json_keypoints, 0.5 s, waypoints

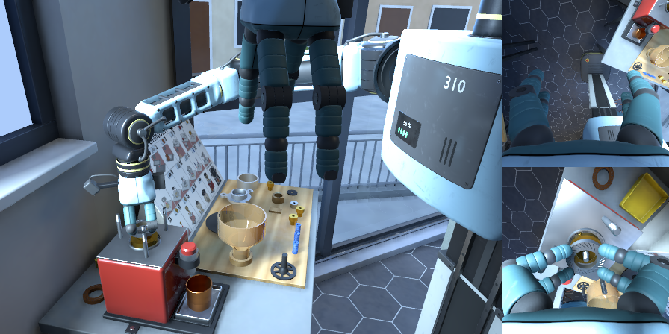R 562 -201 179, -1 -1 -100, 16 -99 1, 30, tips 19 -23 109, 19 23 110, -19 24 110, -19 -24 110. L 383 152 506, 0 0 -100, 0 -100 0, 112, tips 19 66 131, 19 -66 131, -19 -66 131, -19 66 131. Base. Camera 460 435 605, -17 -89 -42, -98 17 3
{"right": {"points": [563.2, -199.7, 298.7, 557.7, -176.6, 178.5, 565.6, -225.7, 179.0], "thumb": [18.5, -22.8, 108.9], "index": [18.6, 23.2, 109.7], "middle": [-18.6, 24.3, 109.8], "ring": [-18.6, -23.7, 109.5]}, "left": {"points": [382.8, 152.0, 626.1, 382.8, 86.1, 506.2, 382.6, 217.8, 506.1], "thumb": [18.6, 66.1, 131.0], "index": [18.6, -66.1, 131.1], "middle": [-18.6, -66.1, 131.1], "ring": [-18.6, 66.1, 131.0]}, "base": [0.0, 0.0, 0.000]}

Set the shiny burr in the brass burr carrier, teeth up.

{"right": {"points": [561.6, -201.0, 292.0, 557.8, -185.1, 171.9, 563.3, -219.5, 172.2], "thumb": [18.5, -14.6, 104.5], "index": [18.6, 10.6, 102.2], "middle": [-18.6, 9.3, 100.8], "ring": [-18.6, -9.7, 100.5]}, "left": {"points": [382.7, 152.2, 626.1, 382.8, 86.3, 506.2, 382.6, 218.0, 506.0]}, "base": [-0.1, -0.1, 0.000]}
